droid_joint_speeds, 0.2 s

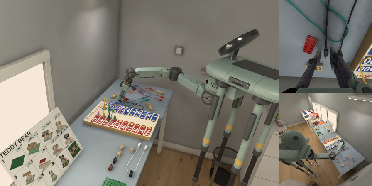R joints 5 96 -92 70 -91 77 -151, 821 356 819, 21 15 -97, -60 80 0, 26. Torso joints 595. Base. Camera -531 1322 1749, 67 -57 -47, -62 -78 7

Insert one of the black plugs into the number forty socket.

[-0.01, -0.07, -0.05, -0.01, -0.04, -0.05, 0.02, 0.78, 0.000, 0.000, 0.000, 0.00]
